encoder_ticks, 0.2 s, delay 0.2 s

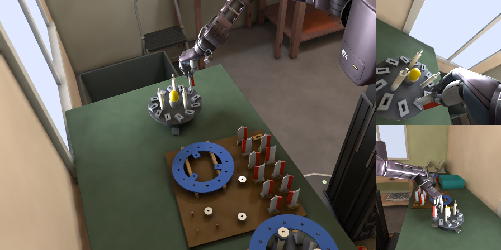R joints 83 59 -102 102 41 -66 86, 548 -291 1022, 4 -2 -100, 90 -44 4, 0, tips 13 33 105, 21 44 106, 5 43 106, -8 35 50, -18 34 45. Torso joints 791. Base. Camera 669 730 1853, -6 -68 -73, -98 18 -9
2998,2715,884,3214,2515,1299,3032,0,13,33,105,21,44,106,5,43,106,-8,35,50,-18,34,45,791,0,0,2048

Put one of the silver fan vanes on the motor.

2997,2708,880,3206,2514,1301,3017,0,14,42,102,20,41,105,5,38,102,-8,35,49,-18,34,45,791,0,0,2048
